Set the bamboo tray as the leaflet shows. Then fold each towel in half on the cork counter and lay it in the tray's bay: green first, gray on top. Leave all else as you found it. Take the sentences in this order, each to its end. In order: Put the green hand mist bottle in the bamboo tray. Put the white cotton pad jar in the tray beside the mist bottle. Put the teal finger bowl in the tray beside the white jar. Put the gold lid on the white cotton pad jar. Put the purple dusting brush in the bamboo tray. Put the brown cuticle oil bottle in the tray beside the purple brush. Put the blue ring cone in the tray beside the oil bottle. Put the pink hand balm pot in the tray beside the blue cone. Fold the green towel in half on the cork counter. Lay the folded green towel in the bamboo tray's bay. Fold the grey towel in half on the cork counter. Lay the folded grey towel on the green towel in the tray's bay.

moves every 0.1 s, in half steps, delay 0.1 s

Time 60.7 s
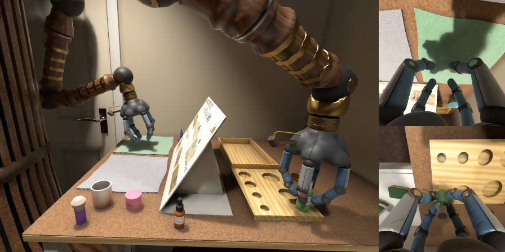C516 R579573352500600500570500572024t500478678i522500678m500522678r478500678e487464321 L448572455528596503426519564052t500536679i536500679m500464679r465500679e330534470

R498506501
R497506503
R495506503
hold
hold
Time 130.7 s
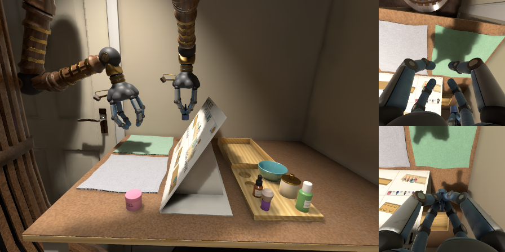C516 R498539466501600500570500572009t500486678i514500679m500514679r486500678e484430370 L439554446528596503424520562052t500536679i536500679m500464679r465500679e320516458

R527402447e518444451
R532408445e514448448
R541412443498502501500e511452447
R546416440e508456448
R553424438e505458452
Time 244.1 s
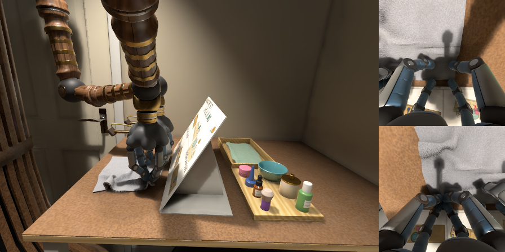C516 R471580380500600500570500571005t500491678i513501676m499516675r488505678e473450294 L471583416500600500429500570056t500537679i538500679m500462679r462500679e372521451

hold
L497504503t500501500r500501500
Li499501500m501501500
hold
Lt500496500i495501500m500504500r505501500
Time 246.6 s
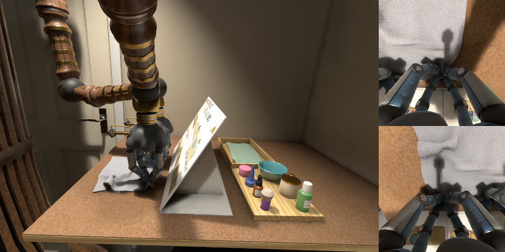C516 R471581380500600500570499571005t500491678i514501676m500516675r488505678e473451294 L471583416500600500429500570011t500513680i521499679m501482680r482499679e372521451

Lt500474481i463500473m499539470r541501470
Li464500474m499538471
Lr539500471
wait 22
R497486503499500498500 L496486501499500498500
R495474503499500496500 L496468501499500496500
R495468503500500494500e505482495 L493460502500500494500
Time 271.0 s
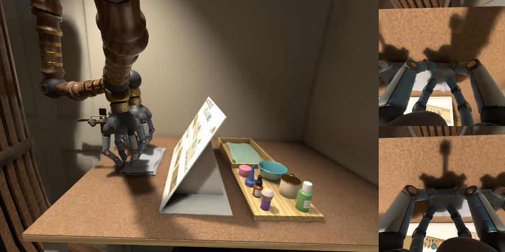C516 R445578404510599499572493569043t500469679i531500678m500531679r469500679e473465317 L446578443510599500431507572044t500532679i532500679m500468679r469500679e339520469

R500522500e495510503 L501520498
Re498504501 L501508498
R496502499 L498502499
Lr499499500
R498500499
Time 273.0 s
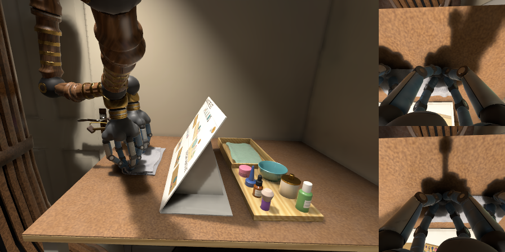C516 R445583404511599499572493569020t500488679i516500680m500528679r474500680e472468318 L446583443511599500431508572020t500512679i515500680m500473680r478499680e337520470

Rt500506499i493500499 Lt500494499i493500499
Rt500507500i493500499 Lt500494499i491500500
Rt500508500i491500500 Lt500493500i491500500r502501499
Ri491499500 Lt500493500i490501499m500502499
Ri489499499 Lt500486492i478501488m500518492r518501492
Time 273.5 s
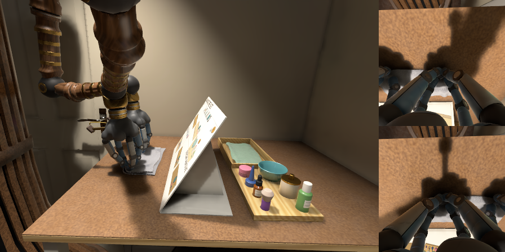C516 R445583404510599499572493569015t500493683i511502683m500528679r474501679e472467318 L446583443511599500431508572016t500509682i510498683m500473680r478499679e338520470

Rt500517491i480498486m500484492r516499492 Lt500475482i462502475m500533482r532501481
Rt500528483i465498474m500470483r530499483 Lt500468474i450502462m500540473r541501471
Rt500537475i455498460m500462474r537499474 Lt500469476i451503463m501535476
Rt500535477i455497463m499466477r532499477 Lt500469477m502532477r537500473
hold
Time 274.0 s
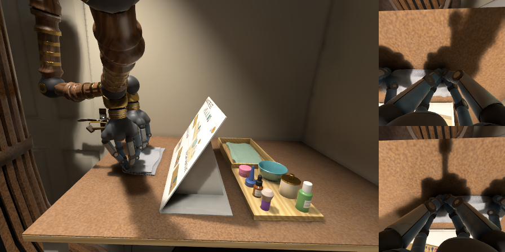C516 R444583404510600500572493569005t500496681i509503682m501520676r483502675e472468318 L446583443510599500431507572004t500507680i507497682m498483676r483500677e338520470

hold
R504492499501500496500 L502492501501500498500
R506478502500500494500 L502478499500500494500
R504466501500500492500 L502468499500500492500
R501462502500500492500e509484505 L501464498500500492500
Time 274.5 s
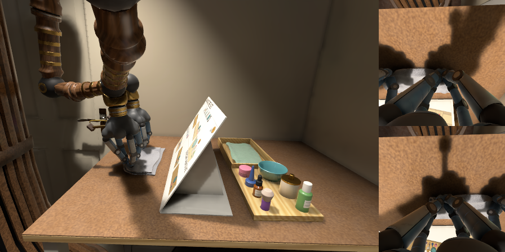C516 R446580404513599500572491569005t500496681i509504682m501520676r483503675e472467317 L447580443513599500432509572004t500507680i507497682m498484676r483500677e337520470

R499466502500500494500e510484507 L499468498500500494500
R499474502499500496500 L501474498
L501486498501500498500
R500496500 L500496500
hold
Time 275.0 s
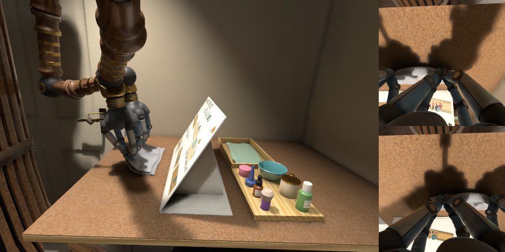C516 R446574405517599500571488569005t500496681i509504682m500520676r483503675e474464318 L447574442517599500432512573004t500507680i507497682m498484675r483500677e336519471

R498500499501500498500
R496500499
hold
hold
hold
hold
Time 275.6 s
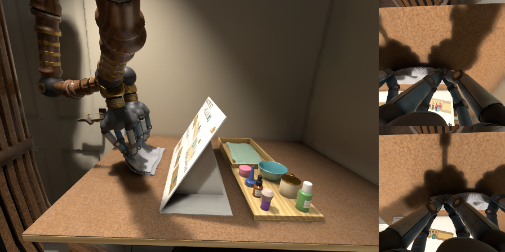C516 R446574404517598500571487569005t500496681i509504682m500520676r483503675e474464318 L447574443517599500432512573004t500507680i507497682m498484675r483500677e336519471

R499500498 L499500498
hold
R498500499 L498498499
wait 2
R510480501499500496500 L510480501500498494500
R525458499499500489500 L523458500499498487500
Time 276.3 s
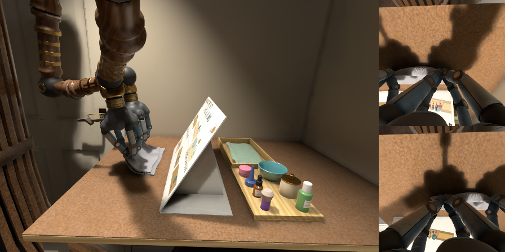C516 R447573404518598500571487569005t500496681i509504682m500520676r483503675e474464318 L448573442517598500432512572004t500507680i507497682m498484675r483500677e336519470

R540438499499500483500e520460502 L538436498499498483500
R552422498500498477500e524450503 L550422499500498479500
R556412499499498475500e526446503 L554414499500498477500
R558412500498500477500e524446505 L556412499501498475500
R558410502498498477500e522444504 L556410501501498475500
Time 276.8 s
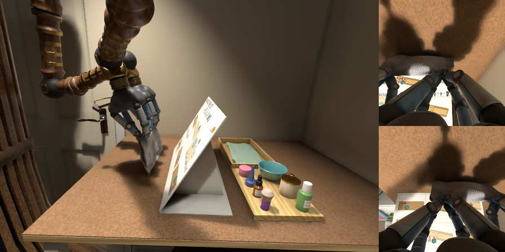C516 R461553404535594500567475570004t500496681i509504682m500520676r483503675e479453318 L461553442535594500434525571004t500507680i507497682m498484676r483499677e340520469

R558410502499498475500e521444506 L556410501499500475500
R558410502499500475500e521442508 L553412502500500477500
R557410503498500477500e517444505 L555410503500498477500
R557410505498500479500e516442502 L557410505500498477500
R558412508500500479500e515436504 L554410507500500479500
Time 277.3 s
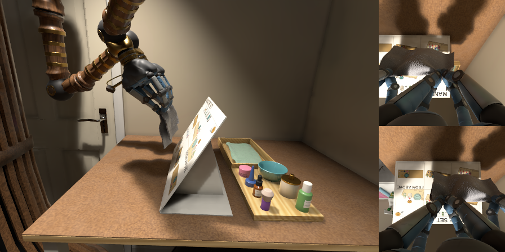C516 R478528405554584500559462571004t500497681i509504682m500520676r483504675e485437318 L478528444554584500440539570003t500507680i507496682m498483676r483499677e351522464

R557410510500500479500 L554408507500500479500
R556410509500500479500 L556410509501500482500
R556410509499500481500e508438500 L556410509501498482500
R556410507499500481500e506434500 L556410507500498479500
R557410510499500481500e504436499 L557412510499500481500
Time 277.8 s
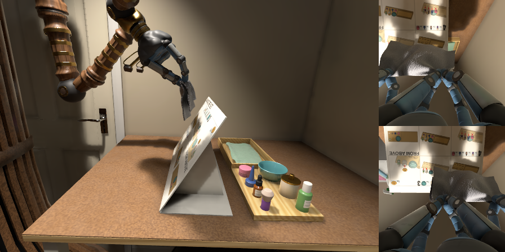C516 R495503408568573500551452571004t500497681i509504682m499520676r483504675e488420318 L495503446568573501448548570003t500507680i507496682m498483676r483499678e368522456

R563416511500500484500e501444496 L561416511500500484500e579484468
R575430515499500487500e498450491 L575430515501500488500
R587448516500500492500e497460489 L587446516500500492500
R597472517501500498500e496478491 L597472517501500498500
R603490518501500504500e498486493 L603490518499500502500
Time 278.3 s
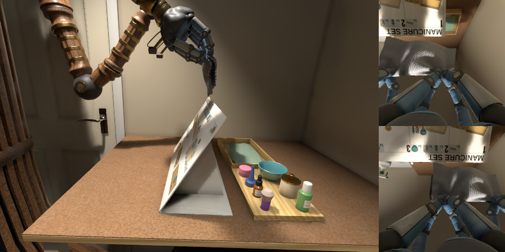C516 R517484412575566500546447571004t500497681i509505682m499520676r484504675e488405317 L516484450575566500453553571003t500506680i507496682m498483676r483499678e391517448

R605504519502500507500e499498496 L604504521500498506500
R603514518502498509500e501510504 L602514520499498510500
R603516518501498511500e503514511 L602516520499500510500
R602516520501498511500e505518520 L600516520502500509500
R598526519501498511500e507528529 L596526520501500511500
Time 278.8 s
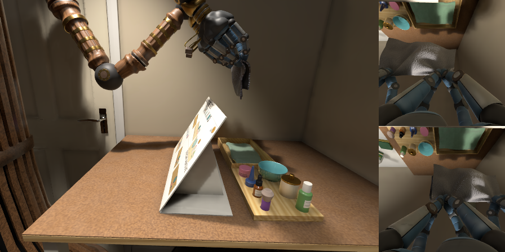C516 R547487417569572500551451571004t500497681i509504682m499520676r484504675e488404318 L546487456569572500448549570003t500506680i507496682m498483676r483499678e416505443

R593538517501500511500e507534535 L592538519499500510500
R581554516501498513500e507540543 L581554516499500510500
R565570514501498513500e505552543 L563570513501498511500
R543580508501498511500r530496479e502560538 L543580508501498511500
R528588506502498509500e500562537 L526588505499500510500
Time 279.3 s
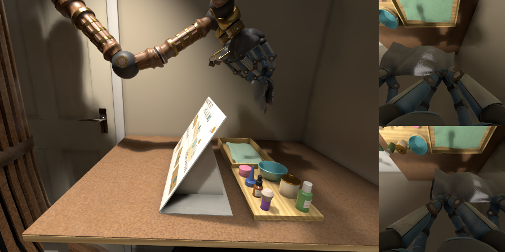C516 R570502422560580500556458571004t500497681i509504682m499520676r484504675e490413328 L569501460560580501443543570003t500507680i507496682m498484675r483499677e433492444

R513592504502498509500e497562534 L512592503500500508500
R506596502502500509500e493566531 L503598503500498508500
R504598501502500509500e493564540 L504598501500498508500
R502600501500498508500e491564541 L504598501502500509500
R501598502500498508500e488566544 L503598503502500509500m502530478
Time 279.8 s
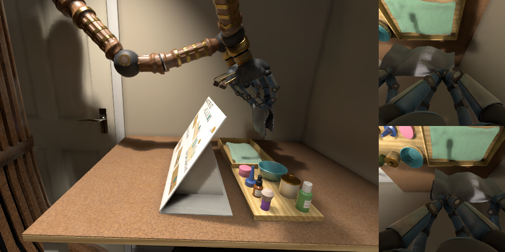C516 R574527423552585500560463571004t500497681i509504682m499520676r484504675e489428337 L573527461552585501439537570003t500507680i507496682m498484675r483499677e435491446

R501596502500498508500e485566548 L501596502500498508500
R498588501500500506500e483560547 L496588501498498506500
R492578500501500504500e482554541 L490580499499500504500
R486572498e482552534 L484574500501500502500
R478570498499500502500e481550532 L477570500501500502500
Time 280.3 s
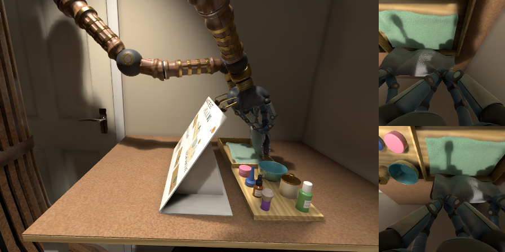C516 R575552423546589501561467572004t500497681i509504682m499520676r484504675e485442346 L574551462547588501436533569003t500507680i507496682m498484675r483499677e436490448

R463564498500500508500e482542526 L465564499500500508500
R452556499501500513500e484536519 L454556500500500515500
R448550500501500517500e484532519 L448550500499500518500
R448544500500500521500 L448546500500500521500
R454538500499500525500 L454538500500500523500
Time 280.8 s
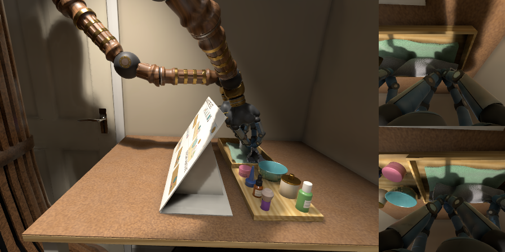C516 R564568423536593501565474572004t500497681i509504682m499520676r484504675e482452349 L563568462536593501432526569003t500507680i506496682m498484675r483499677e433492449

R461532499499500527500i454496464 L461532499499500527500
R469526498499500525500 L469526500499500525500
R477518500501500519500 L479518500501500519500
R486508498501500511500 L485508500501500513500
R492500498
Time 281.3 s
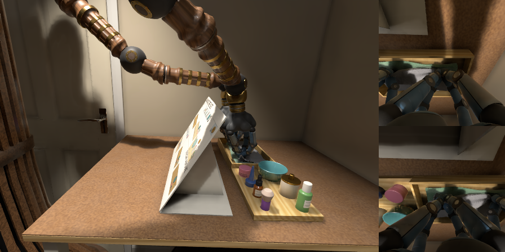C516 R556577423516599501569488572003t500496681i509504682m499519676r484504675e478458356 L555576462517599500429512569003t500507680i506496682m498484675r483499677e439487451

hold
hold
hold
hold
R496496499
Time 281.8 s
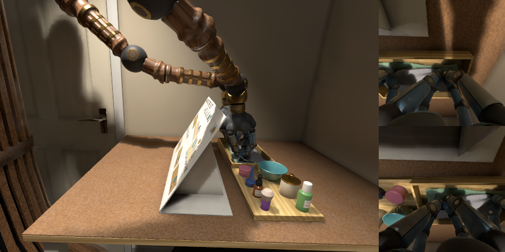C516 R556577423516599501569489572003t500496681i509504682m499519676r484504675e478458357 L555576461516599500429511569003t500507680i506496682m498484675r483499677e440485451

R494494498
hold
hold
hold
hold
R496496499500498500500t500531479i456496465m501469479r528496480 Lt500471479i455504466m502529480r536501475
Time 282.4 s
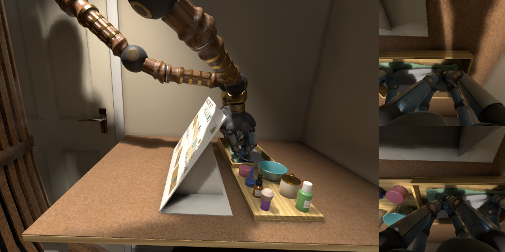C516 R555576423516599500569489572003t500496681i509504682m499519676r484504675e478458357 L555576461516599500429511569003t500507680i506496682m498484675r483499677e440485451

Rt500517489i474496481m501479488r518496489 L496496501500498500500t500484487i476504484m502519488r524501484
R496496499500498500500t500494496i499496493m501495498r501496499 Lt500505496i500504494m502502499r505501496
Rt500481498i515496497m501505503r492497504 Lt500517499i510504495m502492503r493501501
Rt500480498i517498498m500507504r490498505 Lt500517500i521503499m501489505r492499502
Rt500482499i516500499m500508505r490500505 Lt500516501i522502498m501488505r492498502
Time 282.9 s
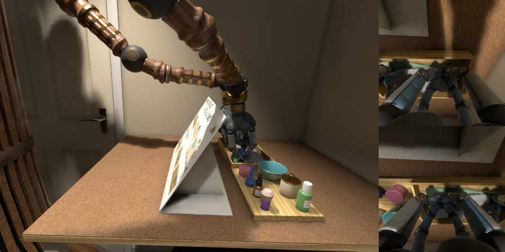C516 R555576423516599501567489573016t500485679i516500678m500520677r481500676e478458357 L554576461515599500428511568016t500517678i511499678m500482676r480501677e440485451

Rt500493500i507500501m500503502r496500502 Lt500506500i512500501m500495502r496499501
Rt500499500i501500500 Lt500499500i502500500m500499500r499500500
Rt500501500i499500500m500497499r503500499 Lt500497500m500501499r501500500
Rt500504498i495500497m500492496r508500496 Lt500499499i499500499m500504498r502500499
Rt500507497i490500495m500487494r513500494 L496496499t500495498i492500496m500511496r510500496
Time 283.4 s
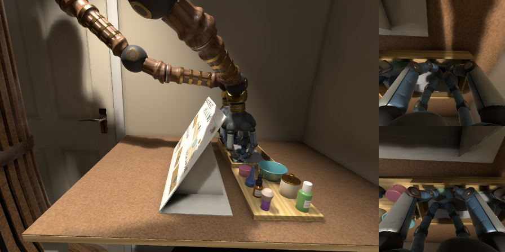C516 R555576423515599501568489573031t500474679i526500679m500524679r475500679e478458357 L554576462515599500428511569031t500525679i526500679m500475679r475500679e440485451

Ri492500496m500490495r510500495 Lt500500501i499500500m500500501r501500500
Lt500500501m500497501r498500501
Rt500501500i499500500m500499500r501500500
Rt500499500i501500501m500501501r498500501
Rt500498501i503500502m500503502r497500502 Lm500499500
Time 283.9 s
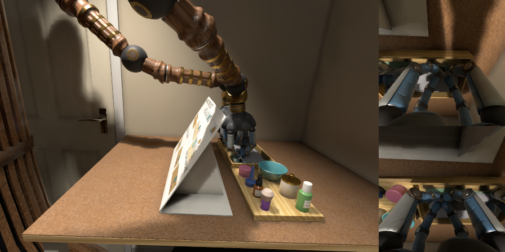C516 R555576423516599501567489573015t500480676i519500675m500515675r485500675e478458357 L555576461515599500428511569030t500525679i524500679m500475679r476500679e440485451

Rt500497501i504500502m500504502r496500502
Ri504500502m500504502r496500502
Rt500498502r497500502
Ri502500501m500502501
Rt500499501i502500501r498500501
Ri501500501m500501501r499500501
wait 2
R496476499499502502500 L498476499499502502500
